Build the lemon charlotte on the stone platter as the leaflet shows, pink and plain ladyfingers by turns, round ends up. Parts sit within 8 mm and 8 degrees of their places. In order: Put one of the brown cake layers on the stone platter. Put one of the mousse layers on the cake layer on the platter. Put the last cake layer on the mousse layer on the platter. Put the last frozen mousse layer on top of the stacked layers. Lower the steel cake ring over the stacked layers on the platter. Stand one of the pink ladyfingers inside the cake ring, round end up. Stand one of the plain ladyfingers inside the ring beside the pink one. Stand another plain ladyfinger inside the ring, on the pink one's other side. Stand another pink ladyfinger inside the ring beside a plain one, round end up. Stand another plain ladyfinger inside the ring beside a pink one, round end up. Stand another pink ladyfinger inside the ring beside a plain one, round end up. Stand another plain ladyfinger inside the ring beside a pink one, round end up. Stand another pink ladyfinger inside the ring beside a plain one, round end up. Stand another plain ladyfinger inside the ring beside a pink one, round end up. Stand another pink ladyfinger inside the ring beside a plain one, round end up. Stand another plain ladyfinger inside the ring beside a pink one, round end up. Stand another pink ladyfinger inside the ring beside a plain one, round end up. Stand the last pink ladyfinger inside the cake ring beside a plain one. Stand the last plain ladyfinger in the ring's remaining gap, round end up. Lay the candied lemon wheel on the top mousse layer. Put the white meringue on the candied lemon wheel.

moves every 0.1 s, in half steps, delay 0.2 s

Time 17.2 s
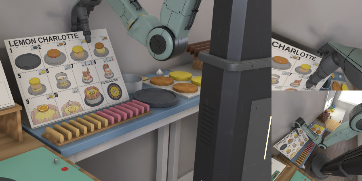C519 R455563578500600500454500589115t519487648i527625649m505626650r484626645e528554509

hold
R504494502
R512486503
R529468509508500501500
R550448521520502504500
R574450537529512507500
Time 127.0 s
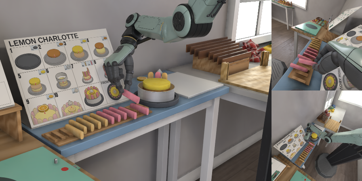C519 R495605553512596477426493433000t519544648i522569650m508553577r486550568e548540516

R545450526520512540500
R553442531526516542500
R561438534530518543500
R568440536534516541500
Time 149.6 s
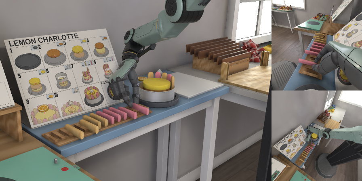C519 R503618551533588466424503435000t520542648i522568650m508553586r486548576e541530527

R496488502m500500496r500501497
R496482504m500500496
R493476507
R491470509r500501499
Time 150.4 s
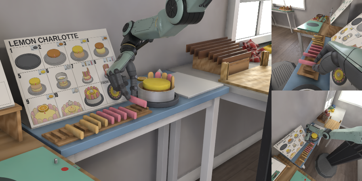C519 R500610554531590468424503435000t519542648i522569650m508553578r486550570e542532525

R507480511524496518500t501508497i502492497m500501498r500501498
R509482509526498516500t501510497i502490497
R513482507527500512500t502511496i502489496
R518482504529504507500t501512497i501488496m500500499r500500499
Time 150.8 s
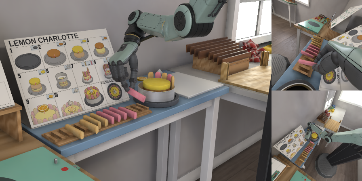C519 R500605558517597484428501431000t519542648i522568650m508554577r486551569e548540516

R522480504531506505500
R526476502532510503500
R532474499534516499500
R536472499536520499500
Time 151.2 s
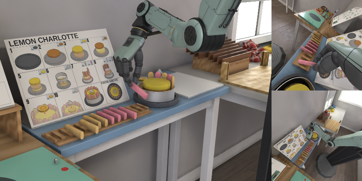C519 R503600560510599505426511434000t519543648i522568650m508554576r486551568e555549505

R540470500538524496500
R546466500542528496500
R548464502544530498500
R551466503544534500500
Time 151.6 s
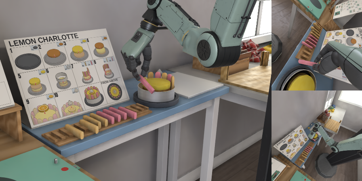C519 R511594561513594530417528451000t519543648i522568650m508554576r486551568e563556490

R551468507544536502500
R549470511545534504500
R546474516545532508500
R542480520545532514500
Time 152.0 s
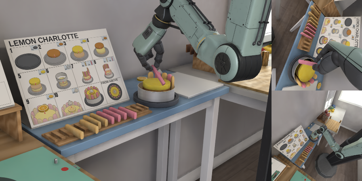C519 R522585563524580555409538485000t519543648i522568650m508554576r486551568e572560472

R538486521544528518500
R532490521542524520500
R528496521540522522500
R524504522536518525500t502512496
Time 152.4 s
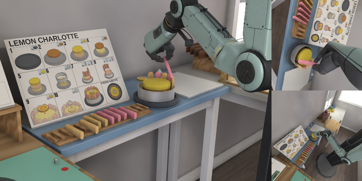C519 R532579568533563571406529518000t519543648i522568650m508554576r486551568e581560454

R518512516528512519500
R509520507517506510500
R502518504511500505500
Rt502511496i502489496
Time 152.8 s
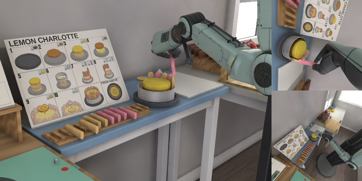C519 R538579572534549580407506536000t519543648i522568650m508554576r486551568e587558443

R500502500500500500500t502507498i501492498
Rt502504499i501495499
Rm500500501r500500501
R500502500t501505499m500499502r500500502
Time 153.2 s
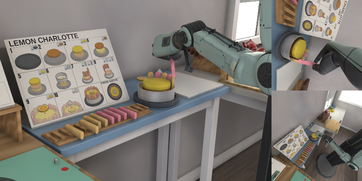C519 R538581573533546582407502536000t520543648i522568650m508554576r486551568e588557441

R500512500500502502500
R500526498501502506500
R500532498501502506500
R502534500
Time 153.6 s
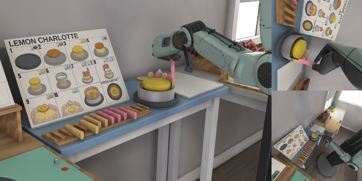C519 R538582573534547582407502537000t520542648i522569651m508553578r486551569e588557441

R498528500
R494522501
R494522501
R498522500
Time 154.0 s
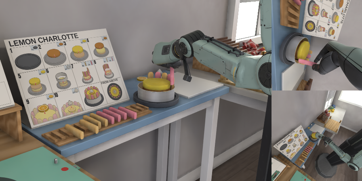C519 R538588573533547582408499538000t520542649i522569651m508553578r486551569e588557441

R502522500500498502500
R508522499501498506500
R512528499503496510500
R512534501505494512500
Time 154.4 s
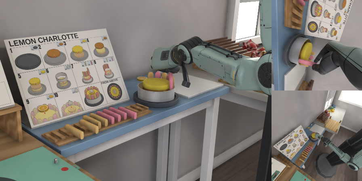C519 R538593573532547582407499538000t520542649i522569651m508553578r486551569e588557441

R510534501503496510500
R508528499503500506500
R504520500502500504500t500505498m500500501r500499500
R502514500
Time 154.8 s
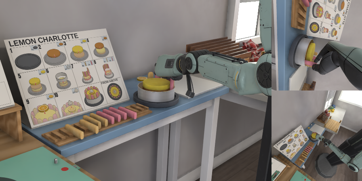C519 R540600573526548584407491535000t520542649i522569651m508553578r486551569e586557439

R500506500
hold
hold
hold
